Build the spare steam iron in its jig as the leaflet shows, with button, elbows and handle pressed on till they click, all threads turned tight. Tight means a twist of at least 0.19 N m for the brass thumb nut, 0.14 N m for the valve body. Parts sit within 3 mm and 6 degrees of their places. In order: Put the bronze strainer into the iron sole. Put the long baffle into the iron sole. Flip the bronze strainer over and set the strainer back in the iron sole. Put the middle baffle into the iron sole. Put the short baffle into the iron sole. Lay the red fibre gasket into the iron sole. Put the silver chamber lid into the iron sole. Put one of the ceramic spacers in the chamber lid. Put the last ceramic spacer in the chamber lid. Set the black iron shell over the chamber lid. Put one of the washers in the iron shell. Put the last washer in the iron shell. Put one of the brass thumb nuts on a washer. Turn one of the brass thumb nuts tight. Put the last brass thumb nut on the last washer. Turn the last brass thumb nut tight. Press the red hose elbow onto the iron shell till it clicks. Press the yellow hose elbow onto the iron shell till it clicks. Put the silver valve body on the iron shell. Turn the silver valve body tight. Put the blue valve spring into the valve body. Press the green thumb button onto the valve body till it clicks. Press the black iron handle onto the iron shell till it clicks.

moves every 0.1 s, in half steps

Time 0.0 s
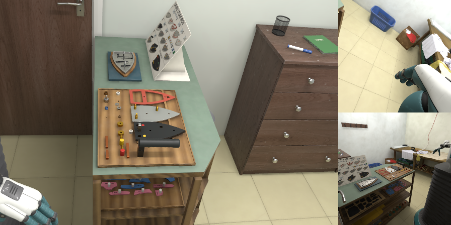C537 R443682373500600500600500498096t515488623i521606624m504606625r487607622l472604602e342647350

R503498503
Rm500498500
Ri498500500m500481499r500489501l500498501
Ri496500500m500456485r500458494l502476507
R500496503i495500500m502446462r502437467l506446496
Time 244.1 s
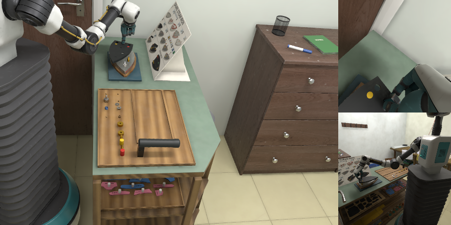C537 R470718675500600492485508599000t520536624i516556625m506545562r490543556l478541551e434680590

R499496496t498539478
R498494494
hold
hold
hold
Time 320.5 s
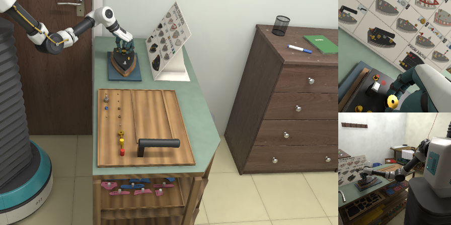C537 R472725663500600500599500512017t514528624i523560626m507561625r490543556l478542551e394692602

Rt502509498i499497499m500496499
Rt499501500i501499500m500499500
Rt499498500i501501500m500502500
Rt499496500i500503500m500504500
Ri500504500m500504500
Rm500503500
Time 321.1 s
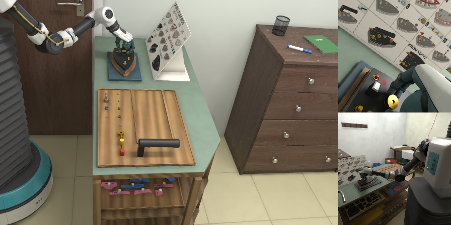C537 R472726663500600499599500512025t513524624i524563626m507565625r490543556l478542551e394692602

Rt501501500i500504500m500503500r500499502l500499501
Rt502502500r500498506l501498505
Rr500498504l500499504
Rr500498506l500499503
Rr500499505l500500502
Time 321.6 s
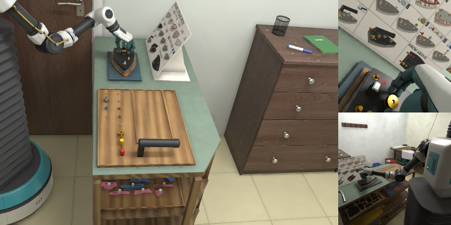C537 R472725663500600500599500512027t514526624i524567626m507568626r490541561l478540555e394692602

Rr500499505
Rt501500500r500500502l501500502
R498496501r500500501
R496494514l500500502
R492492525501500502500
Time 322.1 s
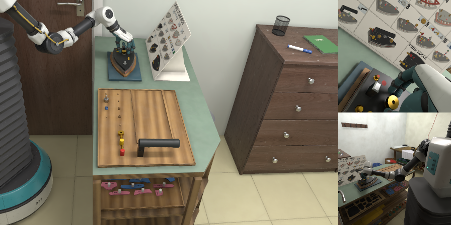C537 R472725664500600499599500512027t515526624i524567626m507568626r490540566l479540558e394692603

R485492526
R481494511
R482494489l501499501
R490496467
R498498449m499498499
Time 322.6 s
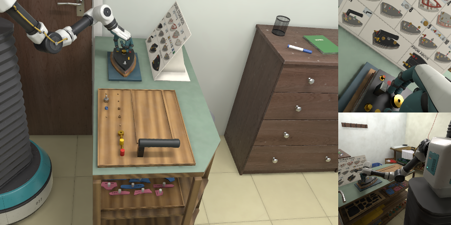C537 R469725665500600500599500512029t515526624i524567626m508572627r490540566l479539560e392693603

R503498445m498494498
R519498463m499494498
R532498488i498495499m500498500
R528496521i499497499m500500501
R511496541i500500499
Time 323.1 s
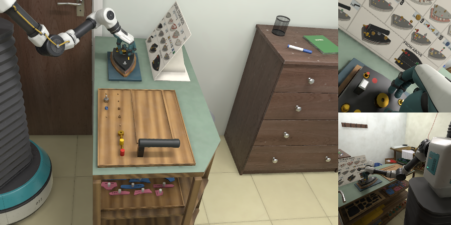C537 R474725659499600500599501512026t515526624i523567625m506567625r490540566l479539560e396692598

R496498551m500501500
R489496552t504502500i500501500
R477496535t508507500
R465496509t507509499
R468498478t502503500
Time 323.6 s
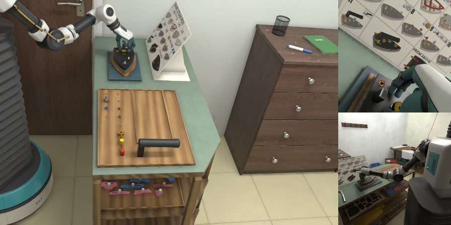C537 R471725668499600500599501512026t516527624i523568625m506567625r490540566l479539560e393691606

R482496460t499500500
R497496447
R504498446m500495499
R517498464i500498500m500495499
R532498491i499495500m500499500
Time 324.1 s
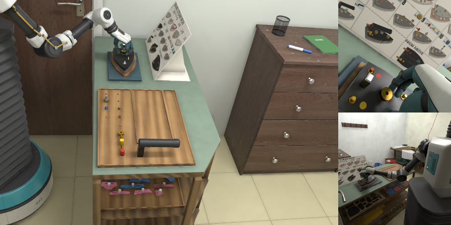C537 R471725658499600500599501512027t515527624i524569625m506567625r490540566l479539560e394694596

R528496521
R513496539
R498496549
R489496552
R476496536t510506500
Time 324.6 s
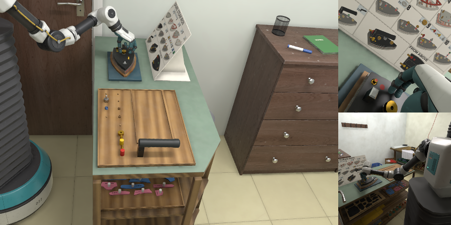C537 R474725666499600500599501512033t509519625i523567626m506567625r490540566l479539560e395690606

R465496511t509509499
R469498479t502503500
R482496460t499500500
R497496447
R503498445
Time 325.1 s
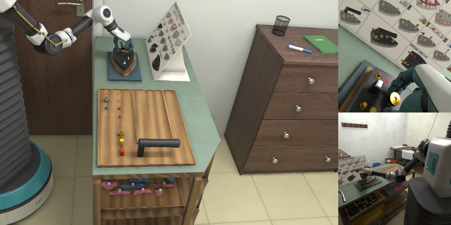C537 R469725663500600501599500512029t516527624i524569626m507571627r490540566l479539560e392694600

R519498463i500498499m500495498
R531498490m500499499
R528496521
R513496539
R498496549
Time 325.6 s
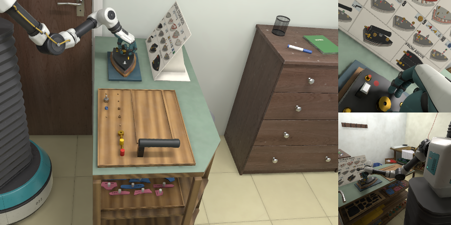C537 R475725661499600500599501512028t511524624i524567625m506567625r490540566l479539560e396691601

R490496553
R476496539t509506500
R465496511t508509499
R468498478t502503499
R483496459t499500500
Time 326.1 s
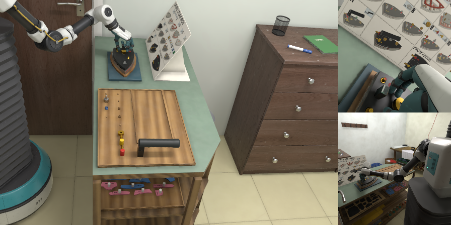C537 R469725667499600500599500512026t517527624i524567625m507568625r490540566l479539560e392692605

R497496447m500499500
R504498446m499495499
R517498464m499495499
R531498490m500499500
R528496521i499498500
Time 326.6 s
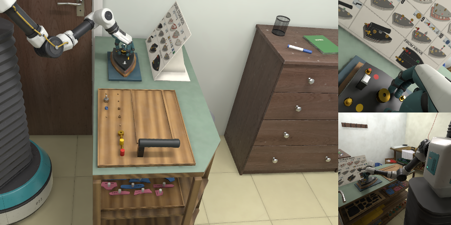C537 R473725658499600500599501512026t515526624i524567625m506567625r490540566l479539560e395693596

R514496538
R500496531
hold
R497496508t508505500
Rt509506500
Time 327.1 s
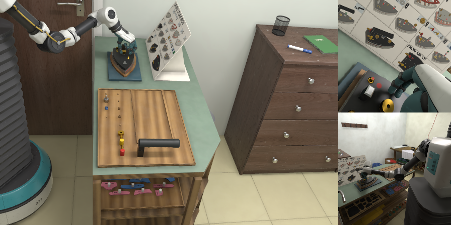C537 R474725663499600499599501512030t509522624i523567626m506567625r490540566l479539560e396691602

R500496506502500499500t510507500
R500496506t511508499
R498496507t511510499
R497496524t511512498
R494496539t510513498
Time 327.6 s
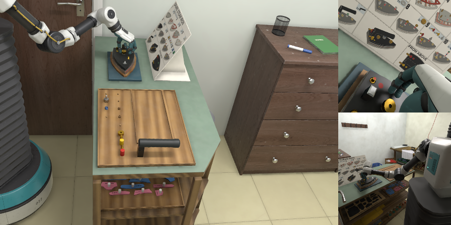C537 R474725664499600500599501512031t516521625i523567626m506567625r490540566l479539560e395691604

R479496531t507514497
R464498507t500506499
R466496476t494496501
R481496459t493494501
R497496447t495494501
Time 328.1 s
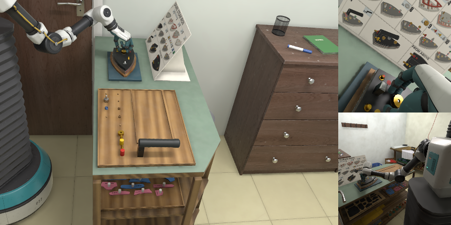C537 R469725666500600500599500512024t518530624i523567626m507571626r490540566l479539560e392693602

R504498446
R518498466m499494498
R531498490m500499500
R528496521
R514496538
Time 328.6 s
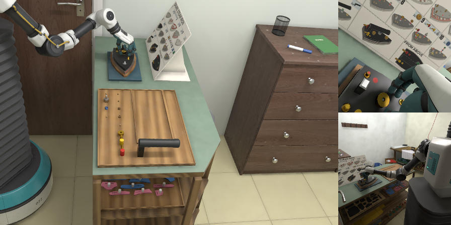C537 R474725660500600500599500512026t515526624i523567626m506567625r490540566l479539560e396692598

R498496549
R489496552t504502500
R476496536t509506500
R467496510t507509499
R469498479t502503500
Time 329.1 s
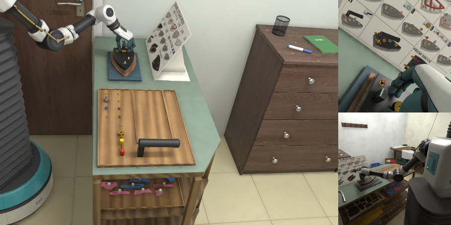C537 R471726668500600500599500512026t516526624i523567626m507567625r490540566l479539560e393691606

R482496460t499500500
R497496447
R503498445
R517498464m499495498
R531498490m500499499
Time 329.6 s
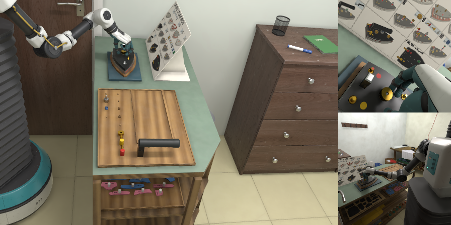C537 R471726658500600500599500512027t515526624i524569626m506567625r490540566l479539560e394694596

R528496521
R513496539
R498496549
R490496553
R476496536t509506500
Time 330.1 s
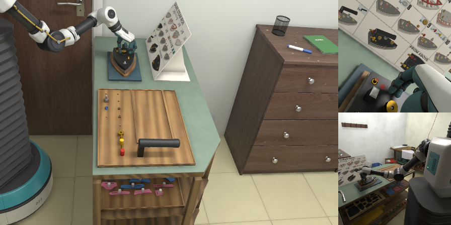C537 R474726666499600500599501512033t510519625i523567626m507567625r490540566l479539560e395690606

R464496510t508509499
R469498479t502503500
R483496459t499500500
R497496447
R504498446m499496499
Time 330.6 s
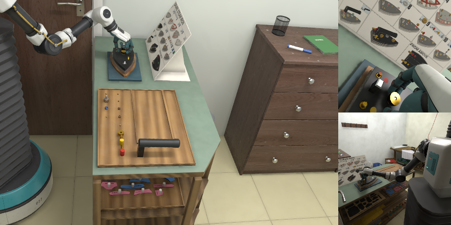C537 R469725663500600501599500512029t516527624i524569626m507571626r490540566l479539560e392694600

R517498464m499495499
R531498490m499499500
R528496521
R514496541
R498496549
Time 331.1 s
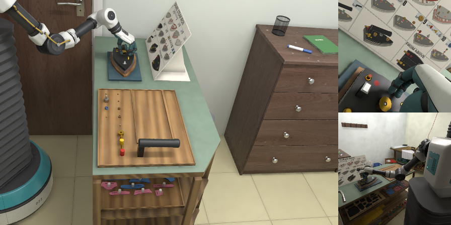C537 R475726661499600500599501512028t511524624i523567626m506567625r490540566l479539560e396691601

R489496552
R476496536t509507500m501500500
R465496511t508510499
R469498479t502503500
R483498459t499500500
